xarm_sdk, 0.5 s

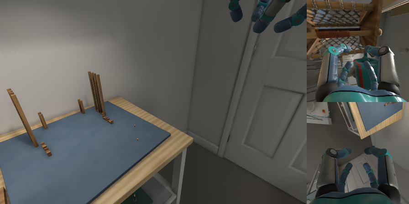R 359 -251 401, 35 3 -94, 72 -65 25, 45, tips 0 -29 123, 29 0 123, 0 29 123, -29 0 123. L 227 509 229, 51 -84 21, 53 49 69, 48, tips 0 30 123, 31 0 123, 0 -31 123, -31 0 123. Base. Head -17 27. Camera 162 -27 391, 85 -26 -45, -29 -96 0
right.set_servo_cartesian([358.6, -251.5, 401.3, 165.2, -14.1, 51.9])
right.set_gripper_position(303)
right.move_thumb(0.0, -29.2, 122.7)
right.move_index(29.4, 0.0, 122.9)
right.move_middle(0.0, 29.2, 122.7)
right.move_ring(-29.5, 0.0, 122.6)
left.set_servo_cartesian([226.7, 508.7, 228.8, 73.0, 43.9, 19.3])
left.set_gripper_position(322)
left.move_thumb(0.0, 30.5, 123.2)
left.move_index(30.5, 0.0, 122.9)
left.move_middle(0.0, -30.7, 122.8)
left.move_ring(-30.9, 0.0, 123.2)
base.move(0.0, 0.0, 0.0)
head.move(-17.0, 27.0)

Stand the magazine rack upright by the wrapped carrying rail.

right.set_servo_cartesian([359.7, -250.3, 400.9, 165.3, -14.0, 51.9])
right.set_gripper_position(307)
right.move_thumb(0.0, -29.1, 122.6)
right.move_index(30.1, 0.0, 123.0)
right.move_middle(0.0, 28.7, 122.7)
right.move_ring(-29.8, 0.0, 122.7)
left.set_servo_cartesian([226.0, 509.1, 228.1, 73.1, 44.0, 19.4])
left.set_gripper_position(321)
left.move_thumb(0.0, 30.0, 123.1)
left.move_index(30.6, 0.0, 122.8)
left.move_middle(0.0, -30.8, 122.8)
left.move_ring(-30.9, 0.0, 123.1)
base.move(6.7, 1.6, -2.7)
